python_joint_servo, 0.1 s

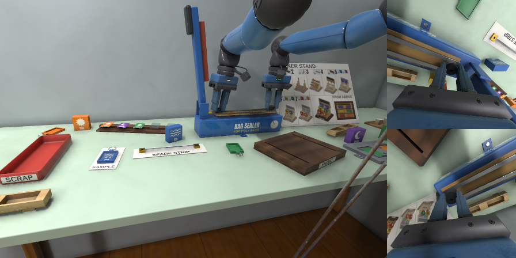R joints -17 29 53 0 -82 36, 572 -65 104, 0 0 -100, 32 95 0, 25. L joints -9 24 60 -8 -85 25, 571 170 104, 1 14 -99, -27 95 13, 27. Torso joints 845. Base. Camera -108 446 299, 90 -24 -37, -25 -97 3
right.servo_j([-0.299, 0.500, 0.929, -0.004, -1.432, 0.620])
right.gripper.move(0.025)
left.servo_j([-0.156, 0.428, 1.042, -0.139, -1.487, 0.438])
left.gripper.move(0.027)
torso.move(0.845)
base.move(0.000, 0.000, 0.000)

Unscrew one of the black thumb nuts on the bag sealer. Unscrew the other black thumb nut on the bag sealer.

right.servo_j([-0.300, 0.499, 0.929, -0.005, -1.430, 0.109])
right.gripper.move(0.018)
left.servo_j([-0.161, 0.433, 1.031, -0.155, -1.486, 0.940])
left.gripper.move(0.017)
